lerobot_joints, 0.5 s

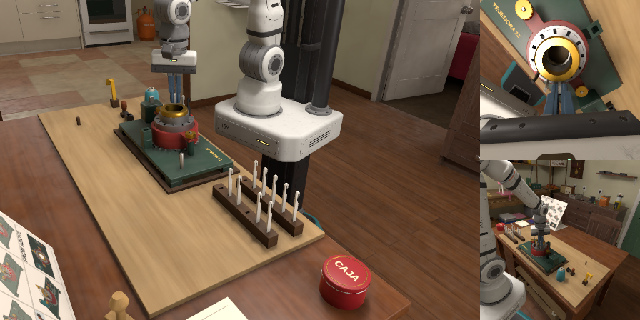R joints 5 -1 134 0 47 -50, 386 -30 145, 0 0 -100, 71 -71 0, 3. Torso joints 384. Camera 1035 734 527, -67 -55 -49, -65 75 5
{"j1.pos": 5.1, "j2.pos": -0.9, "j3.pos": 134.1, "j4.pos": -0.3, "j5.pos": 46.6, "j6.pos": -50.0, "grip.pos": 3, "t1.pos": 384.0}

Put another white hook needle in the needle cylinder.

{"j1.pos": 5.1, "j2.pos": -0.5, "j3.pos": 134.4, "j4.pos": -0.2, "j5.pos": 46.0, "j6.pos": -50.1, "grip.pos": 12, "t1.pos": 384.0}
